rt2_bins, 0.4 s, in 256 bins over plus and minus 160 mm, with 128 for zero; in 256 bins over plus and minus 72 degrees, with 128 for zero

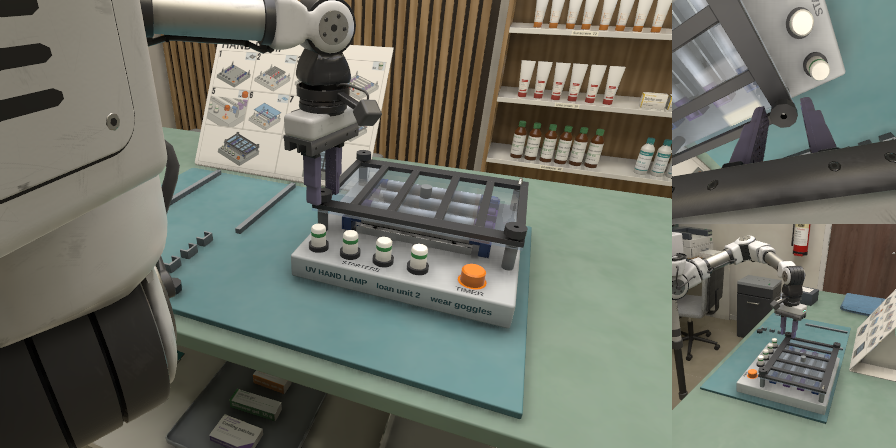R 707 53 117, 0 0 -100, -97 24 0, 35. Base. Camera 145 -184 394, 82 32 -48, 36 -93 1

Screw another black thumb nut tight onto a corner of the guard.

0 128 128 128 128 128 183 190 128 128 128
